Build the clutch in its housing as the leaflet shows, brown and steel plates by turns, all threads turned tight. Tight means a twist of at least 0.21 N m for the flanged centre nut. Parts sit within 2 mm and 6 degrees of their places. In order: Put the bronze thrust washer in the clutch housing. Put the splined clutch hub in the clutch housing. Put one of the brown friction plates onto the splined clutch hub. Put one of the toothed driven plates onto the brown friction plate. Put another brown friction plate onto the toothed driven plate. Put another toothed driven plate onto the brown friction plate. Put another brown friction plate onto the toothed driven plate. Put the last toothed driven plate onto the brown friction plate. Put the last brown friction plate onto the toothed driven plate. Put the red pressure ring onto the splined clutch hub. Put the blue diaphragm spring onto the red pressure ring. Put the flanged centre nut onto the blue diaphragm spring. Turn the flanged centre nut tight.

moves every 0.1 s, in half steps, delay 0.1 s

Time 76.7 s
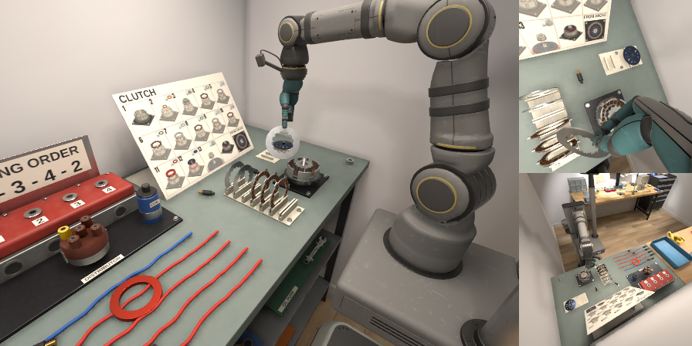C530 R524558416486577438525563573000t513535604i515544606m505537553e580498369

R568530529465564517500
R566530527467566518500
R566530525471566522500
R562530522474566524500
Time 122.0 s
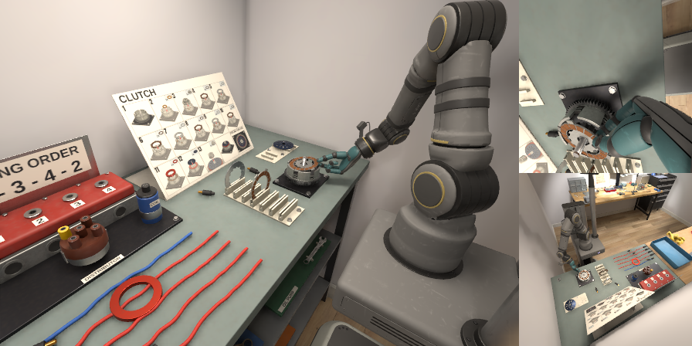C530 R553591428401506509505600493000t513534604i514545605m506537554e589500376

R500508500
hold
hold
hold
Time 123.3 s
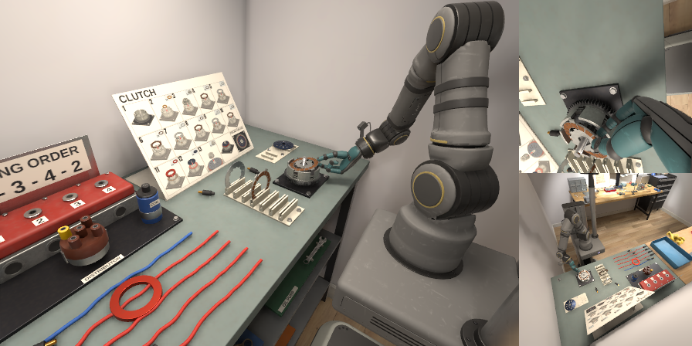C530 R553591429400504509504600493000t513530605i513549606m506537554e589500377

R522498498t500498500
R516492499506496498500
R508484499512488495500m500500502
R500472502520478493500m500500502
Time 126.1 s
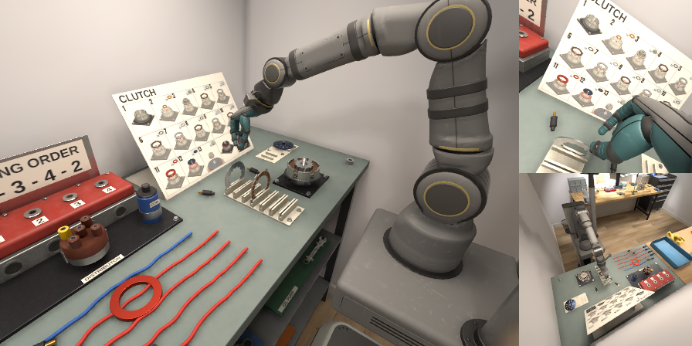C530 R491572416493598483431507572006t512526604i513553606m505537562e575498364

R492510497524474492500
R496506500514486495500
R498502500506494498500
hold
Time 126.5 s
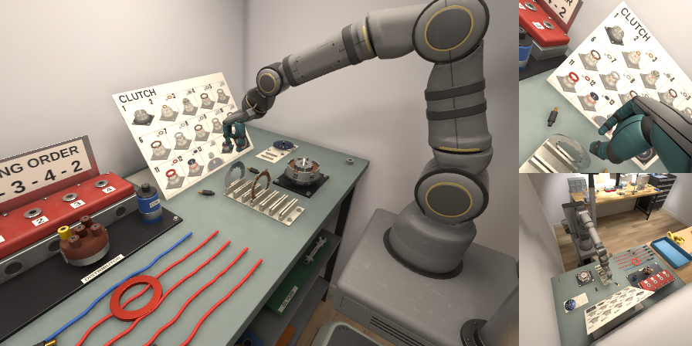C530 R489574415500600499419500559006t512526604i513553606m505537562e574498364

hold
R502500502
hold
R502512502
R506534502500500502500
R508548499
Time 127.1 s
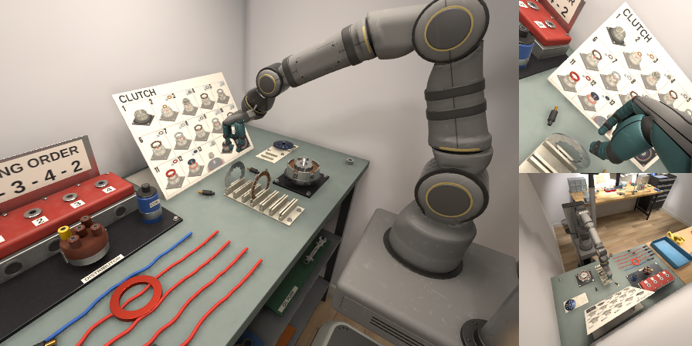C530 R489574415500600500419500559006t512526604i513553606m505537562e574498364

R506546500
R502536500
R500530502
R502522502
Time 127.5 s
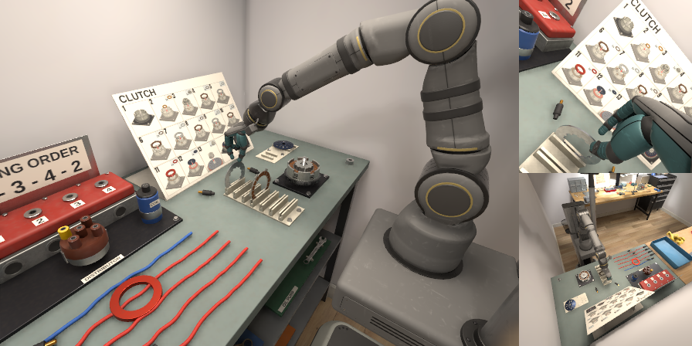C530 R490582415499600500419500559006t512526604i513553606m505537562e572499365

hold
hold
hold
hold
hold
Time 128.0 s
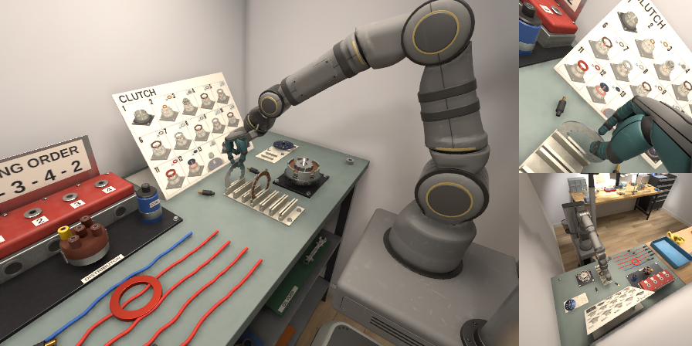C530 R490585415499600500419500559006t512526604i513553606m505537562e571500366

Rt500505500i501494500
hold
Rt500505500i501493500
Rt500505500i501493499
Rt500505500
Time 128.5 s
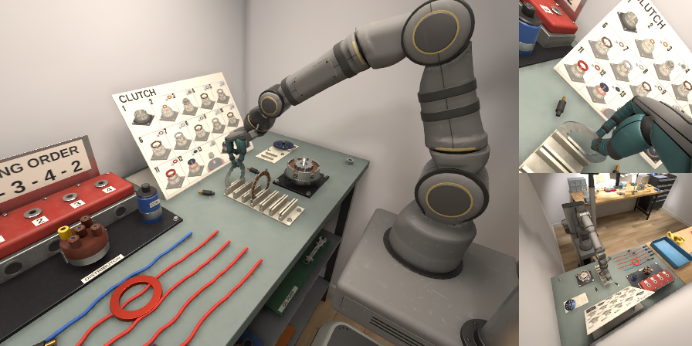C530 R490585415499600500419500559000t513531605i514547606m505537562e571500366

Rt500505500
Rt500503499i500496499
Rt501507497i501492497m500500498
R500492500t501508496i502489496m500500497
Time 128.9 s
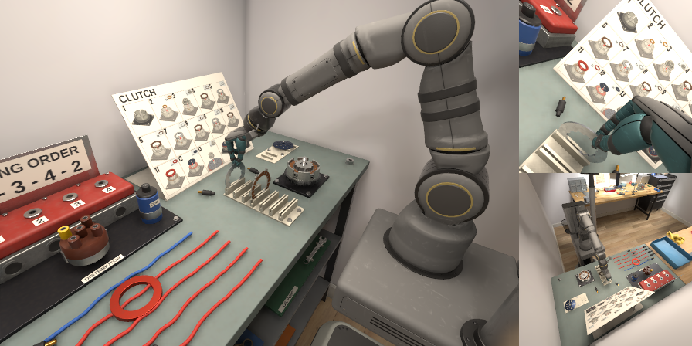C530 R490585415499600500419500559000t513533605i514545606m505537562e571500366

R500476500t501510496
R500460500i502490496m500500497
R500456502
R500464502m500500497
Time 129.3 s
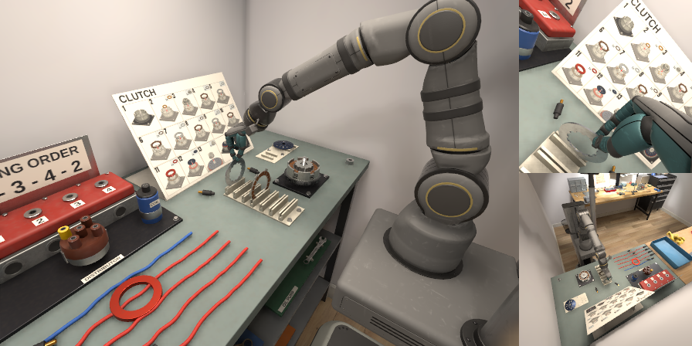C530 R490581415499600500419499559000t513534604i515543605m505537558e572499365

R498480502498498500500
R500490500
Rm500500498
hold
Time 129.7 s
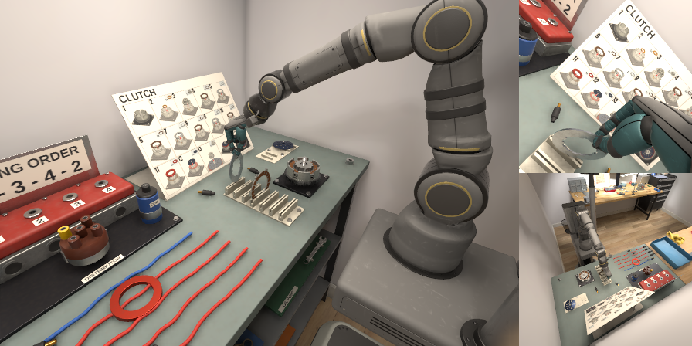C530 R490577415499600499419500558000t512534604i515543605m505537556e574498364

R500500502
Rt502510497m500501498
R500498502500502500500
R500492502498510496500
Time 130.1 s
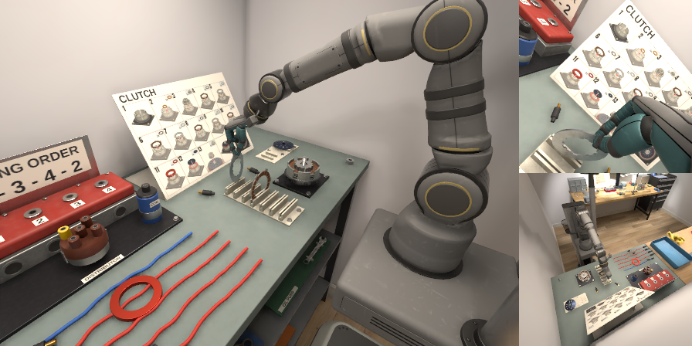C530 R490577415499600499419500558000t512534604i515543605m505538554e574498364

R498484502493522490500
R500474504487536483500
R506466506482548477500
R517462509478556475500
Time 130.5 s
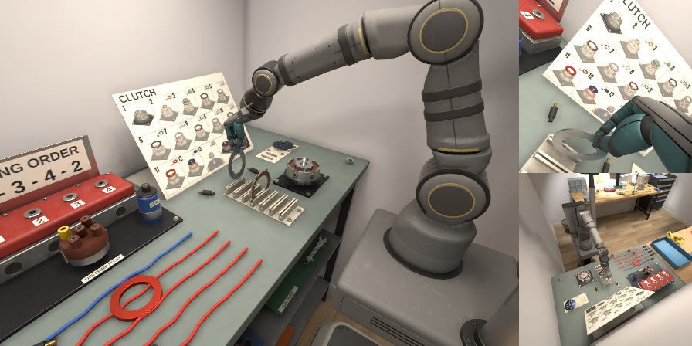C530 R490574415505600493429509570000t512534604i515543605m505538553e572499364

R525460512476560476500
R535460514472560478500
R543462515471562480500
R551466516467562482500t503509497
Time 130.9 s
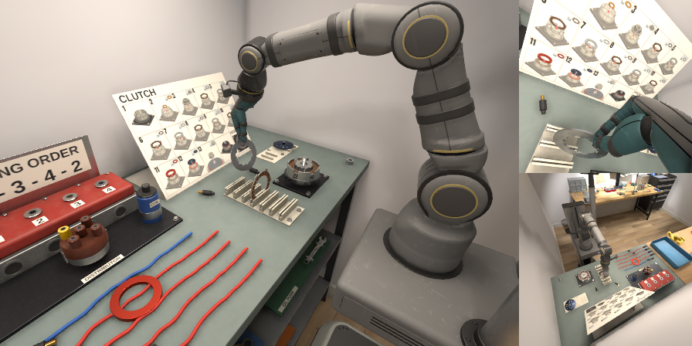C530 R495567417514596474461529587000t512534604i515543605m505538553e567501365

R557472518465562486500
R562478520463562491500
R568486519464562495500
R572494519464560497500
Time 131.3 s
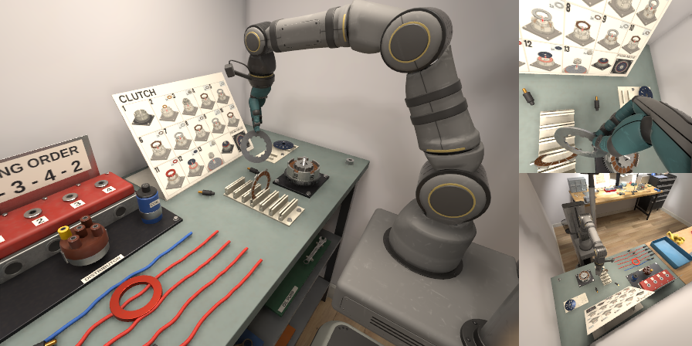C530 R505562419505586450500550586000t513534604i515543605m505538553e566503369

R576502519464560501500
R576510519464562505500
R578516519465562509500
R579520516465562511500
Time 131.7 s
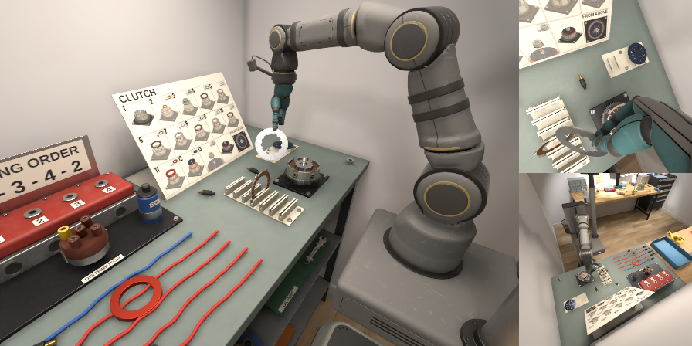C530 R516562421485575435526566570000t513534605i515543605m505538553e569502372

R579524516467562514500
R577526517469562518500
R575528515469562520500
R571528511472560524500
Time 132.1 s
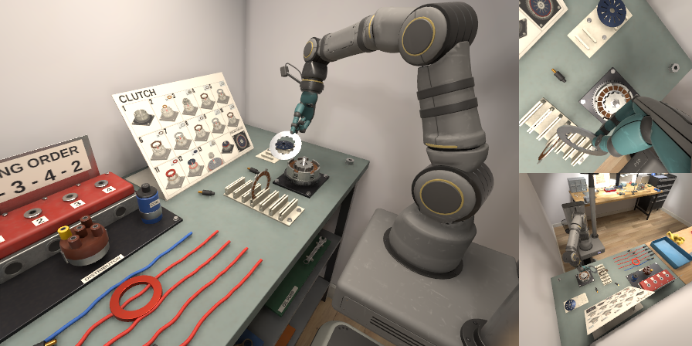C530 R531566425448555434542583536000t513534605i515543605m505538553e576501374

R569528509476560526500
R563528508480562529500
R559528506482562529500
R550530504484562531500
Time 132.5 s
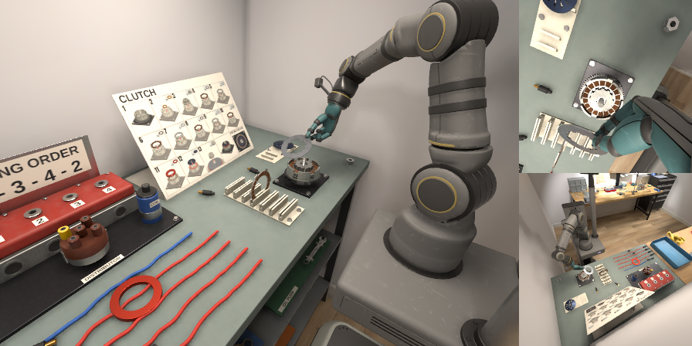C530 R542570427418535454535593507000t513534605i515543605m505538553e582499373

R542530501486560533500
R534532500490560535500
R526532498494558532500t503510497i501491497
R518532499498550528500
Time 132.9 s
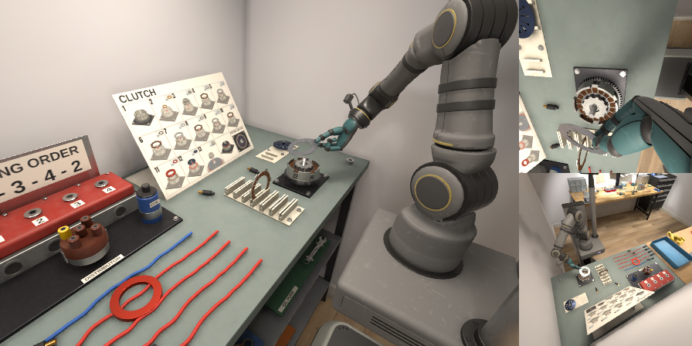C530 R549575428402512487514598490000t513534605i515543605m505538553e587498371

R510532497500540522500
R504540498499526514500
R502548498501516508500
R500536500
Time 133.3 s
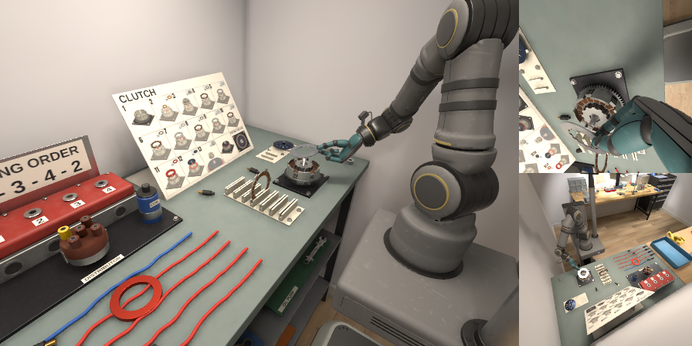C530 R551582428400499510498599487000t514533605i515544606m505538553e589498371

hold
hold
hold
R500506500498498498500
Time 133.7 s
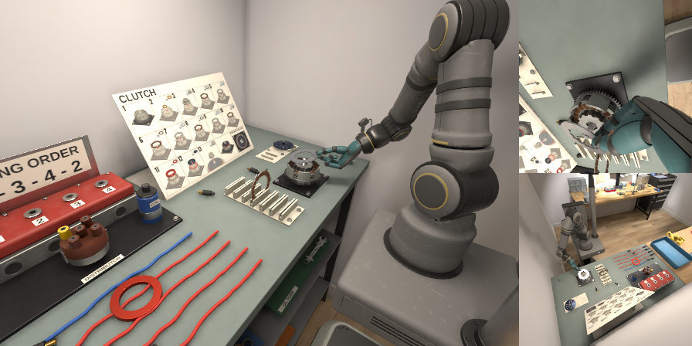C530 R551585428401498512497599488000t514533605i515544606m505538553e588499374

R502514500
R502520500498496496500
R502520500500496496500
hold
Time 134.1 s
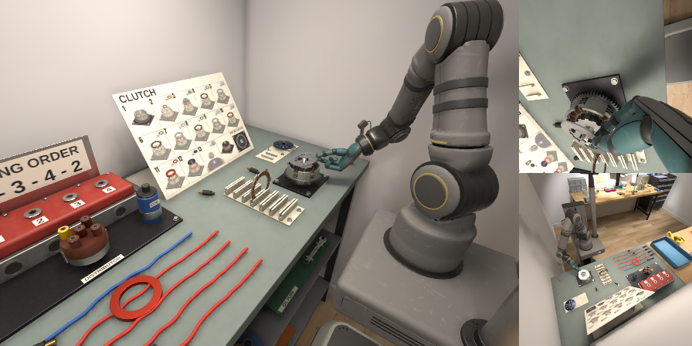C530 R552588428401500510499599487000t514533605i515544606m505538553e587500376

R500506500
hold
hold
hold
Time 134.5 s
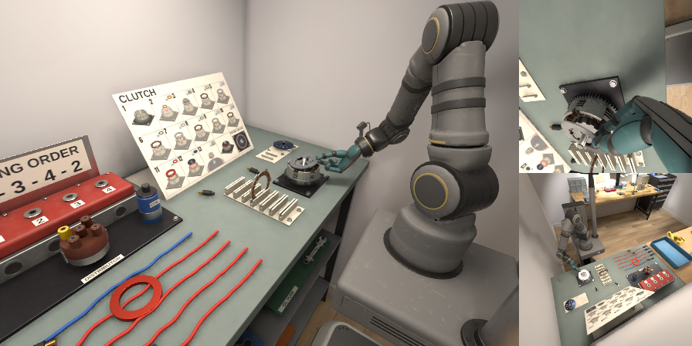C530 R552589428400501509500599487000t514533605i515544606m505538553e587500377

hold
hold
R500502502
R500504502
R500506502
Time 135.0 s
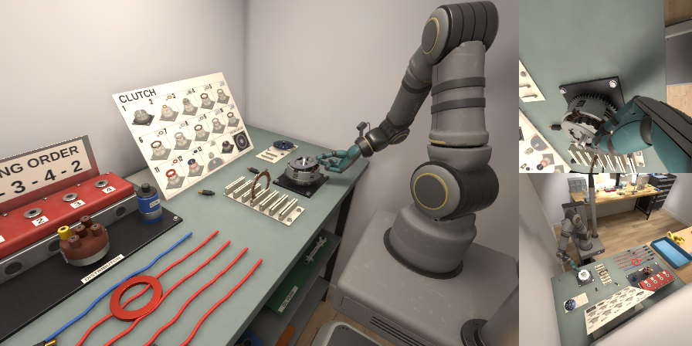C530 R552589428400501509500599487000t514533605i515544606m505538553e587500377

R500506500
R500506500
R500506500
hold
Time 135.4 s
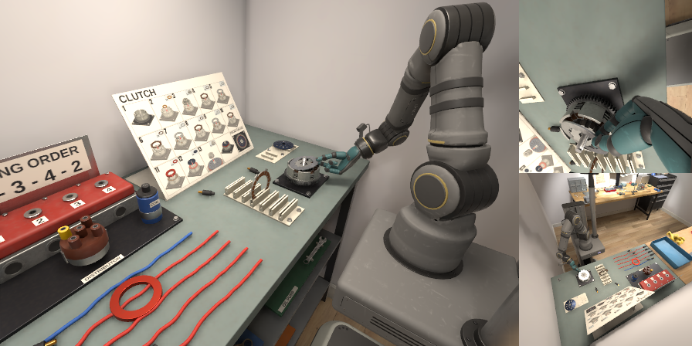C530 R552590428400501509500599487000t514533605i515544606m505538553e586501378

hold
hold
R500498502t502508497i501493497
R500496504t501503499i500498499
R500494506t500499500i500501500
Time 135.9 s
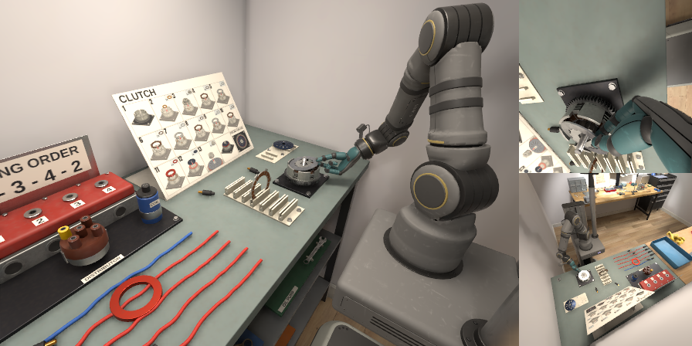C530 R552591428400501509500599487000t514533605i515544606m505538553e586501379

R500494506t500499500i500501500
R500494504t500498500i500501500
R500492504t500498500i500502500
R508494501t500495500i499506500m500500501
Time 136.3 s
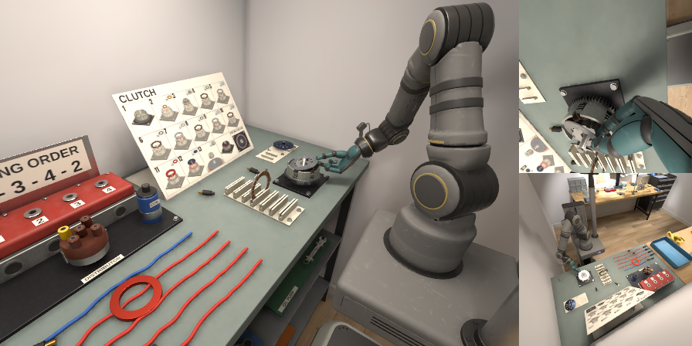C530 R552590429400501509500599487000t513531605i515546606m505538553e586501379

R516496499t500494500i499508500m500499504
R522498498t500496500i499505500m500499506
R520498499500498500500m500499504
R516494501504494500500i499500499m500500502
